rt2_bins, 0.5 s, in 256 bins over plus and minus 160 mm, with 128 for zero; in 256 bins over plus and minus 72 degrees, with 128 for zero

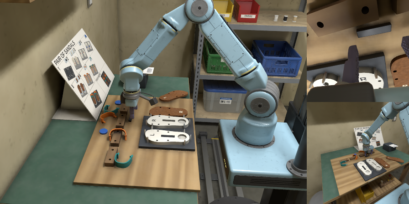R 551 -11 50, 0 0 -100, -8 -100 0, 60. Camera 412 987 718, 5 -86 -52, -100 -6 2

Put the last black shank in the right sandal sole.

0 134 126 114 128 128 128 62
